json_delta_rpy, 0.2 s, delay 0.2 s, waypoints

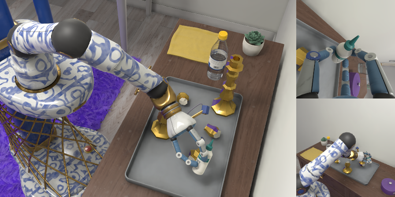R 703 119 917, 88 -21 -41, 5 -84 54, 34, tips 0 -36 149, 16 10 146, -18 9 148. Base. Camera 939 -371 1835, -42 47 -77, 74 67 0

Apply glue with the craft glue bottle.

{"arm": {"position": {"x": 38.6, "y": -19.9, "z": -35.9}, "rotation": {"roll": 29.2, "pitch": 2.1, "yaw": -13.0}, "grip": 0.14, "thumb": {"thumb_x": 0.0, "thumb_y": 9.9, "thumb_z": -2.0}, "index": {"index_x": -1.1, "index_y": -6.7, "index_z": -1.7}, "middle": {"middle_x": 0.2, "middle_y": -3.6, "middle_z": -0.9}}, "base": {"forward": -0.1, "left": -0.4, "turn_left": 0.0}}
